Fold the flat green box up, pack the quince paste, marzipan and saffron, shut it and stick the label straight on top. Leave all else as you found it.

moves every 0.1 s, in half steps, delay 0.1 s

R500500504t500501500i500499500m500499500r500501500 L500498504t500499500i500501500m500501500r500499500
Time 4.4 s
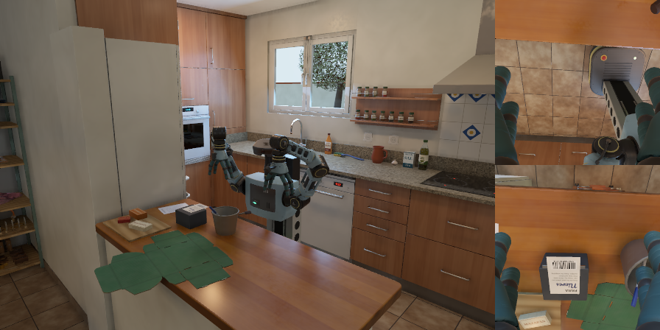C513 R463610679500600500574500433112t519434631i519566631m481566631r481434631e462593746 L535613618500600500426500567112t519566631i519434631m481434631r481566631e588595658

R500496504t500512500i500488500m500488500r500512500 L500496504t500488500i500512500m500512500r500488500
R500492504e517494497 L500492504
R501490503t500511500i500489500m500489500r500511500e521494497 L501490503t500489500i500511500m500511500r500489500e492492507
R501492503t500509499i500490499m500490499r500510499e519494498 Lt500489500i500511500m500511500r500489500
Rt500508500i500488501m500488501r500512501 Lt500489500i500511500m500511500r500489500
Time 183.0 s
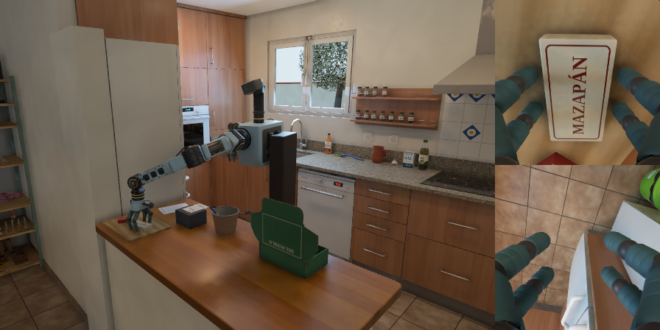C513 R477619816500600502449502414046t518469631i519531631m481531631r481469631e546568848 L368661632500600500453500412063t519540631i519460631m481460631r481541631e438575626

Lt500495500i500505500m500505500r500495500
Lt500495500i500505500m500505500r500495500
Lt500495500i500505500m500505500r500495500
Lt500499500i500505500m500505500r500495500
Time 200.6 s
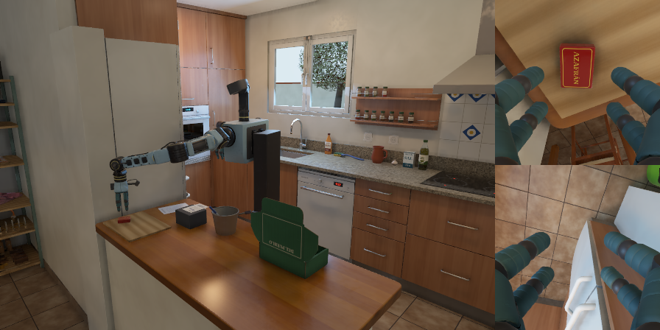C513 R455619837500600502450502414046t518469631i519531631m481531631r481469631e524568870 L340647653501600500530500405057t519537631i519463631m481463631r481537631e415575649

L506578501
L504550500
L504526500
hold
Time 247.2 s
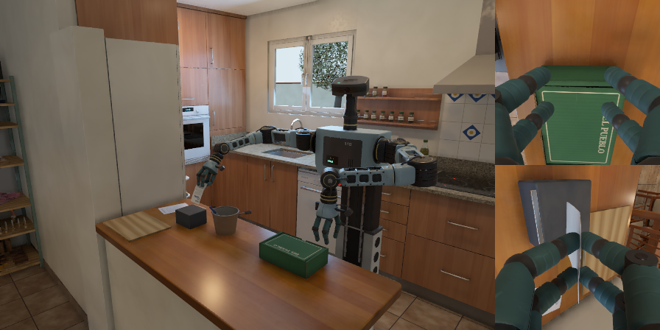C513 R440620666456577454447436444000t518497630i519508631m481506631r481495630e530565729 L571631532500600500432500427045t519531631i519469631m481469631r481531631e647567523

R544430476491460500500
R553418472489454499500
R558416465487450499500
R563418459487448500500
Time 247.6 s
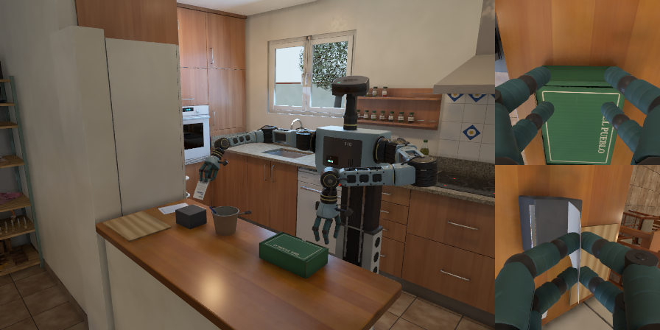C513 R446611662466574443458433438000t518497630i519508631m481506631r481495630e533565731 L572631532500600500432500427045t519531631i519469631m481469631r481531631e647567523

R569428446487448500500
R578440433487448500500
R588458415487450499500
R595474401487450499500
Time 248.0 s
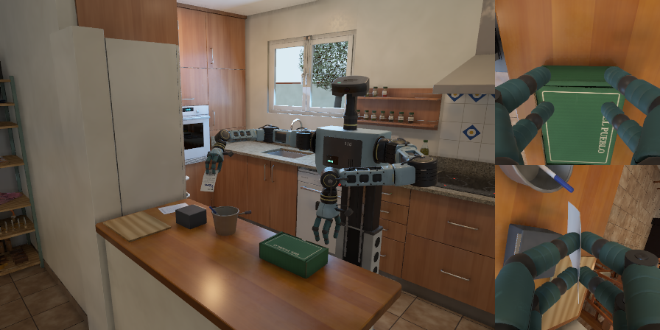C513 R455601655480571432474429434000t518497630i519508631m481506631r481495630e533565731 L571631532500600500432500427045t519531631i519469631m481469631r481531631e647567523

R599488392487452499500
R602496386489456499500
R602502384489458499500
R602504384489458499500
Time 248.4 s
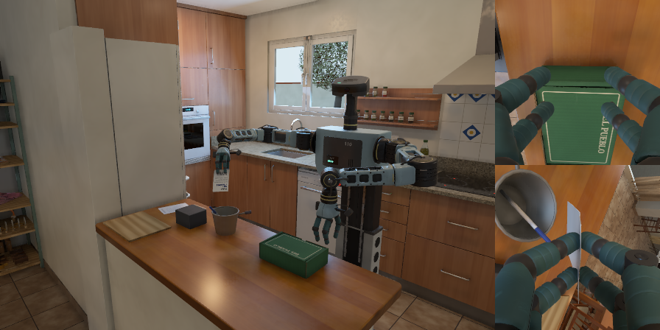C513 R472598637501566425492425434000t518497630i519508631m481506631r481495630e530565728 L571631532500600500432500427045t519531631i519469631m481469631r481531631e647567523

R602506384489458499500
R602508384489458499500
R602512384489460499500
R602518386489460499500e448500441
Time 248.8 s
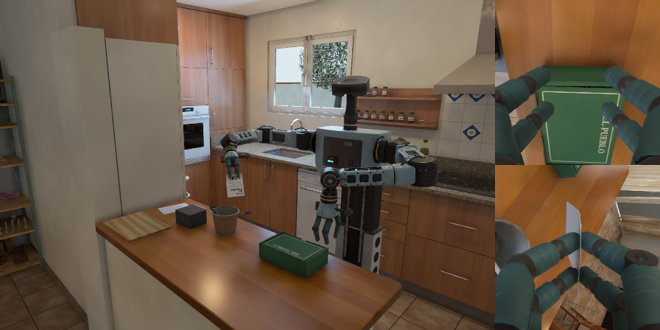C513 R487599620518562423506422438000t518497630i519508631m481506631r481495630e524565722 L571631532500600500432500427045t519531631i519469631m481469631r481531631e647567523

R601526388489462499500e448496432 Le498496499
R600536390489464499500e447498424 Le498496499
R597546391492466498500e446502417
R596556395492468498500e448508407
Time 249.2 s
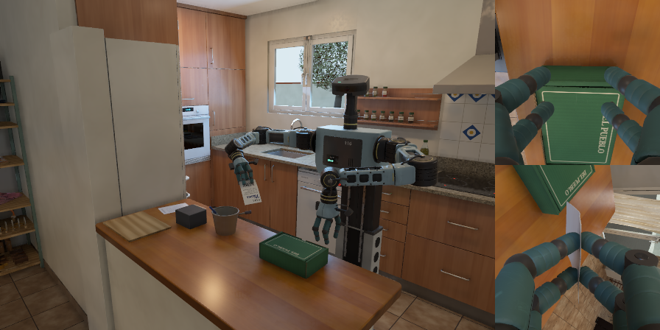C513 R501602604532558425516419444000t518497630i519508631m481506631r481495630e518564715 L571631532500600500432500427045t519531631i519469631m481469631r481531631e647567523

R593560395493468501500
R595564396491470500500
R594566398491470500500
R594566398491470500500
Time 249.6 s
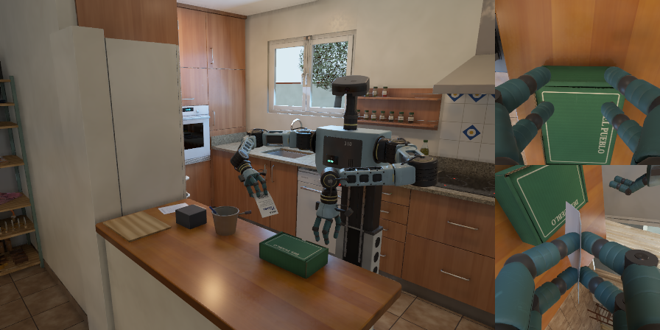C513 R515611588545555429525417451000t518497630i519508631m481506631r481495630e510566700 L572631532500600500432500427045t519531631i519469631m481469631r481531631e647567523

R592566397493470501500
R592566397493470501500e490548370
R589562400493472501500e500548372
R581556412494476499500e511556386
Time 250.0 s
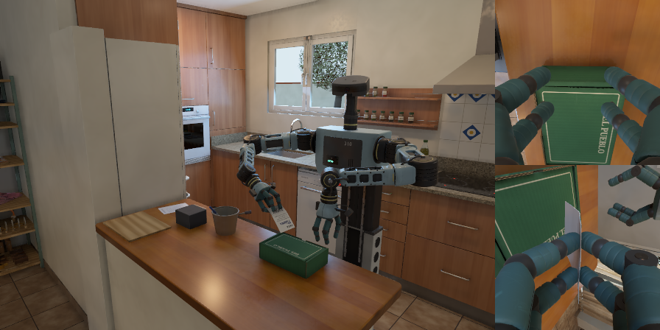C513 R530621573556552436532415459000t518497630i519508631m481506631r481495630e507572682 L572631532500600500432500427045t519531631i519469631m481469631r481531631e647567523

R558540437496484500500
hold
hold
R504502500
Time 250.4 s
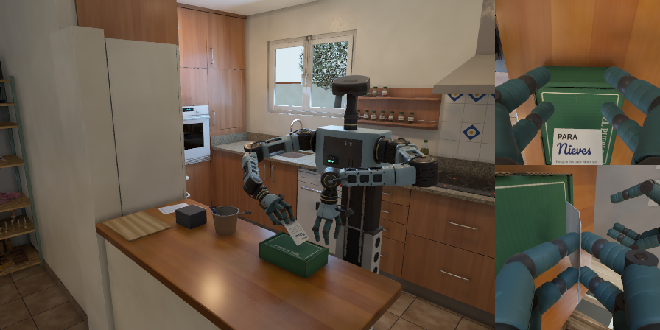C513 R540628561563550441536414465000t518497630i519508631m481506631r481495630e508579668 L572631531500600500432500427045t519531631i519469631m481469631r481531631e647567523

hold
hold
hold
hold
R503518504 L470508532t500495500i500504500m500505500r500495500
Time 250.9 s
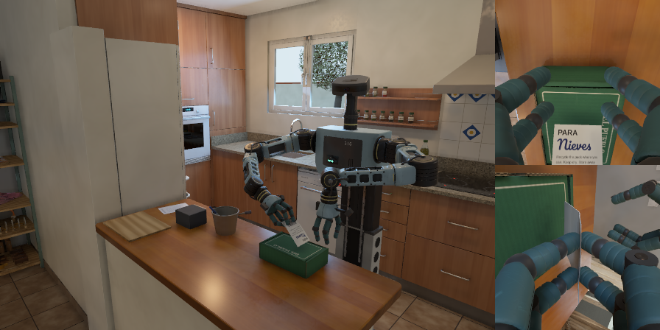C513 R540629561563550441536414465000t518497630i519508631m481506631r481495630e508580667 L572631532500600500432500427045t519531631i519469631m481469631r481531631e648567523

R499534506 L437518563500502500500
R495548511501498503500t500508496i500481490 L411526591t500495500
R486552516504498506500 L404530597t500495500i500504500m500505500r500495500
R485554517508500511500 L416532585i500504500r500496500
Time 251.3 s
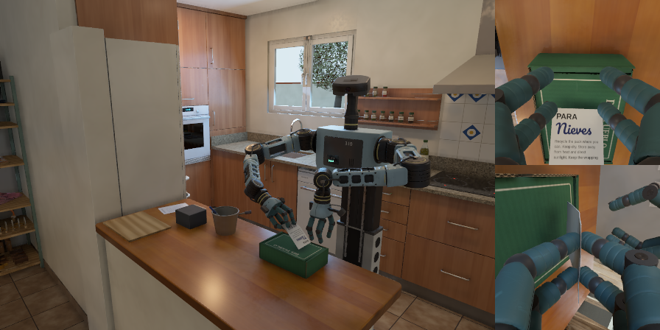C513 R540634561563551441537414465000t518496630i519508631m481506631r481495630e509583667 L563634540500600500431500427037t519526631i519472631m481473631r481527631e635569526

R488554516512500512500 L436536567t500499500i500501500m500501500r500499500
R492554512514500513500 L458546547t500496499i500506499m500506499r500494499
R497550507514500513500e502496477 L474558532t499500500i500502500m500501500r500499500
R500536504510500511500 L485568517t500497499i500504499m500505499r500495499
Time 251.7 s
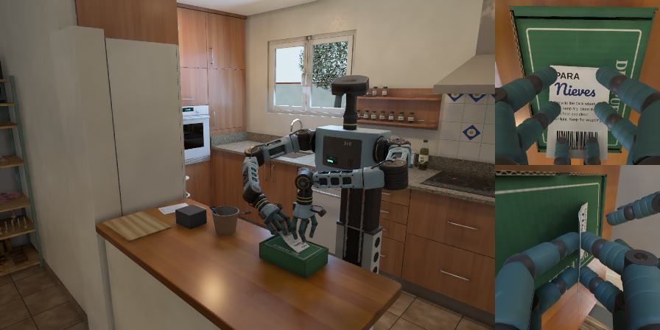C513 R538641563560557444541417461000t518496630i519507631m481506631r481495630e510583666 L553639550501600500431500428032t519523631i519475631m481476631r481524631e626572530

L493570510t500501501i500500501m500499501r500501501
L497552505
L500530504e493506506
Lt500501500e496502503
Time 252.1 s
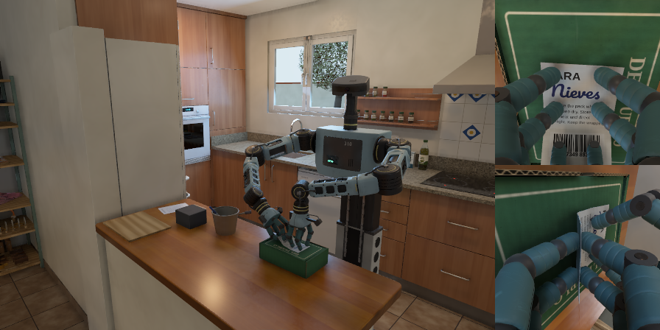C513 R537646564558562446545421458000t518496631i519507631m481506631r481495630e510582664 L550648552500600500431500427028t519522631i519477631m481478631r481521630e623577533

Lm500498500r500503501
Lt500501500
R499496502
Lt500502501m500497501r500504502
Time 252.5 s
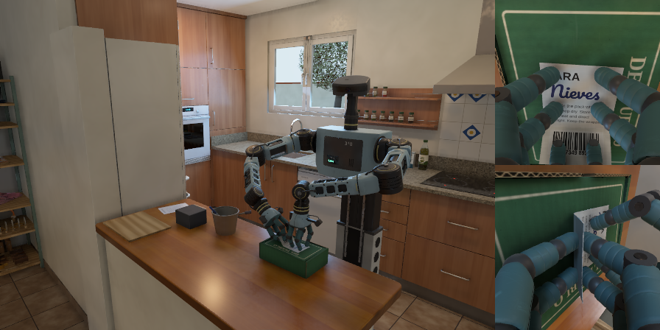C513 R538647564557562446546422458000t518495631i519507631m481506631r481495630e510583664 L550648552499600499431499428029t519522630i519477631m481478631r481521630e623576533

hold
Rt500507497i500487494m500489495r500510496 Lr500505502
R499494502t500502499i500495498m500496498r500503498 Lm500497501
R499492502t500499500i500501500m500501500r500499500 Lt500503501r500506502
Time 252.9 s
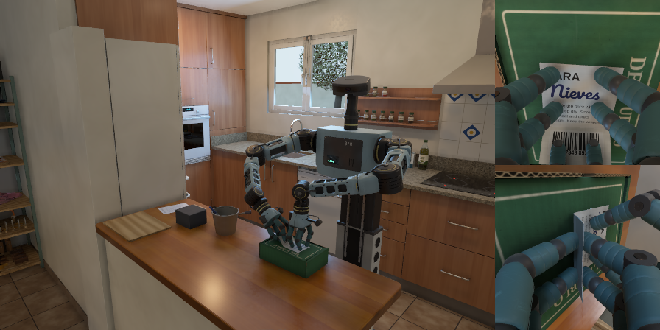C513 R538647564557562446546422458000t518495631i519507631m481506631r481495630e510583664 L550648552499600499431498428029t519522630i519477631m481478631r481521630e623576533

R499490502t500497500i500503500m500503500r500497500 Lm500496501
Rt500495500i500505500m500505500r500495500
R498490504t500490499i500509500m500510500r500490500 Lr500507502
R496492503500498500500t500491499i500507500m500508500r500489500 Lt499503502r500507503
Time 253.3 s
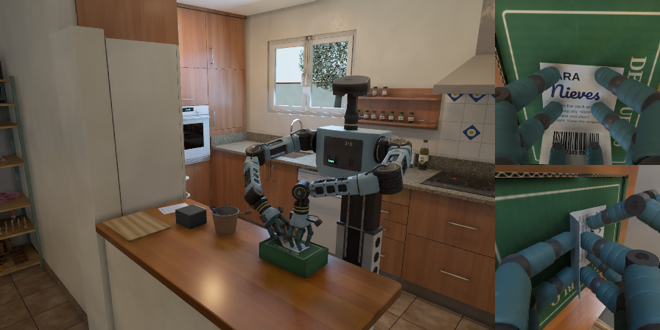C513 R538645564557562446545421458005t518489632i519510631m481509631r481489631e510582664 L550648552499600499431498428029t519522630i519477631m481477631r481521630e623576533

R494494504500488500500t500492499r500490500
R492496503500476500500r500493500 Lr500508503
R489498504500468500500t501500499 Lt499503502
R487498505501466498500t500505498i500494498m500494498r500504499 Lm500498501r500508502
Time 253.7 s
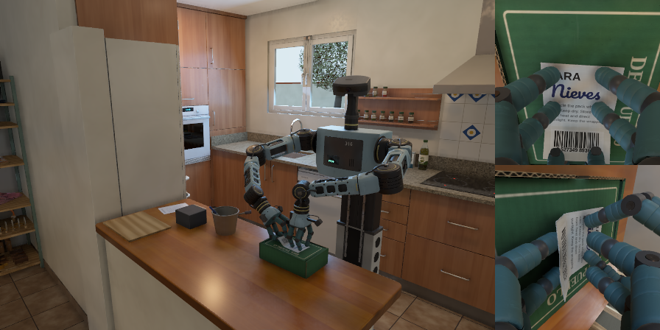C513 R538645564561562450548421461021t518479632i519516631m481516631r481479631e510583661 L550648552498600499431498428029t519523631i519477631m481475631r481522631e623576533

R482498509501474498500t500510497i500488496m500488496r500512497 Lm500499500
R480498515t500513496i500483493m500483493r500518495 Lt500503501m500501500
R477498520500492500500t500511496 Lm500502500
R476496524i500493497m500493497r500512496
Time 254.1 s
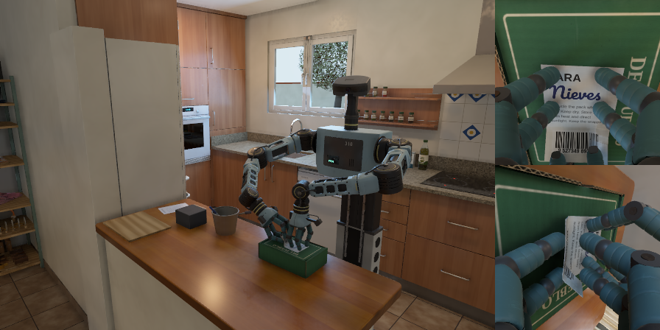C513 R537645564567561458552421468006t518485631i519507628m481507628r481484630e512584658 L550648552498600499431498428029t518523631i519477631m481475632r481523631e622576533

R470494530t500504499i500500501m500500501r500508498 Lt501504501m500502500
R463492536t500500501i500502502m500505503r500505498e492488523 Lm500502499
R457492540t500498501i500503502m500505503r500503498 Lt501504501
R457490540t500497501i500503502m500506503r500503498
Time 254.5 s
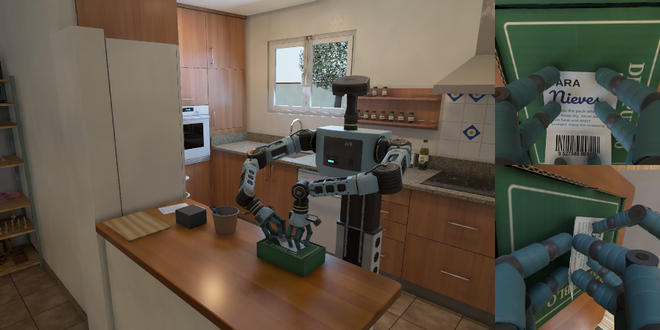C513 R534645568568561460553421469000t518489629i519504628m481502627r481485631e511585660 L549648553498600499430498428030t518523631i519477631m481477631r481525631e622576533

R463494531t500500501m500503502 Lr500504501
R474494523i500503501r500504498 Lr500503501
Rt500497501i500510502m500509502r500502499 Lt501502500m500499500
Lr500502501
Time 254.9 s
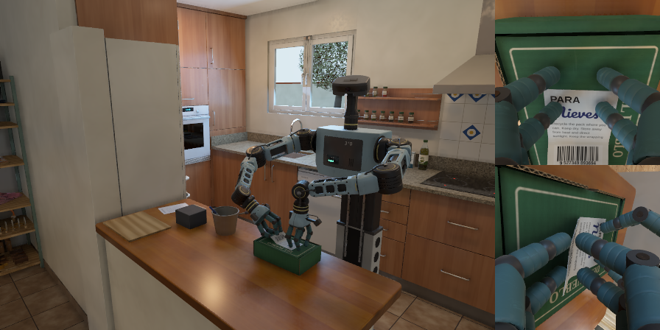C513 R529644572569561460552421469003t518487631i519506629m481507629r481482633e510584663 L550648553498600499430498428031t518524631i519477631m481478631r481526631e622576533

Rr500503497 Lr500501501
Lt501500500i500501499m500501500
R492498503501502503500m500502500r500504497 Lt500496499i500507498m500506499r500493499
R492500503506498511500r500504497 Lt500492498i500512496m500512497r500488497
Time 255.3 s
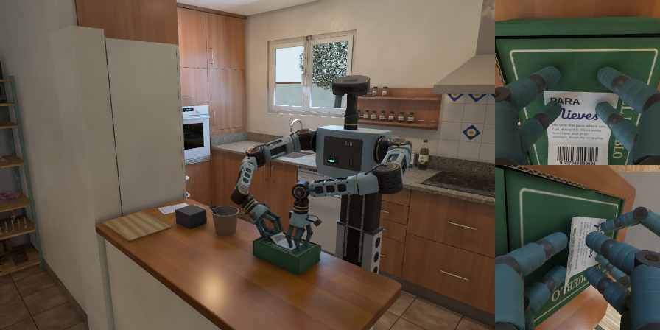C513 R529644572568561460553421469015t518484631i519515631m481515631r481482632e510583663 L550648553498600499431498428031t519525631i519477631m481477631r481526631e622576533

R495500502512494521500r500504497 L508516497503500495500t500489497i500515495m500515495r500484495
R497500501515490529500 Lt500491498i500510497m500511497r500486497
R497500501517490534500r500503498 Lt500503502i500490503m500491502r500505502
R502500501517488534500 Lt500505503i500487504m500487504r500510504
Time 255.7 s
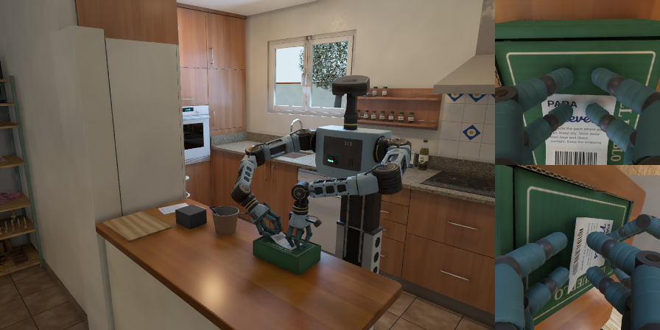C513 R528645573563569466561428467016t518484631i519516631m481516631r481486629e509579661 L549649552499600499430498428012t519519628i519491627m481491627r481512627e622576533

R503502499517490534500e499456469 Lt500506504
R503502499517488534500r500498501 Lt500505503m500492502r500509503
R501504498517490534500r500498502 Lt500505503m500493502r500509503
R500502500516488536500 Lr500509502
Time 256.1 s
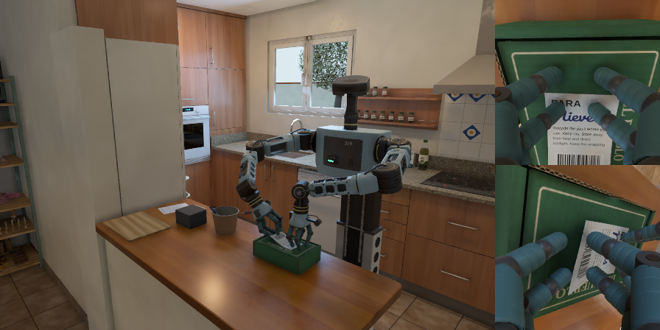C513 R528645573551583476575444465016t518484631i519516631m481516631r481486629e509573657 L550648552499600498430498428028t519522631i519478631m481479631r481519630e622576533

R499502502516490536500 Lm500495501r500510502
R498502504516488536500 Lt500505502
R495504506515490534500 Lr500509502
R496502505511492525500 Lt500506502
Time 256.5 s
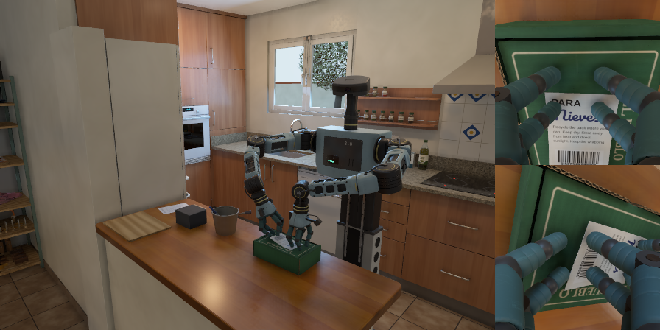C513 R528646574535593486586462466016t518484631i519516631m481516631r481484631e510568652 L550648552499600498430498428028t519522631i519477631m481476631r481522631e622576533

hold
L504516497t500506501m500499500r500508501
hold
Lm500500501r500508502
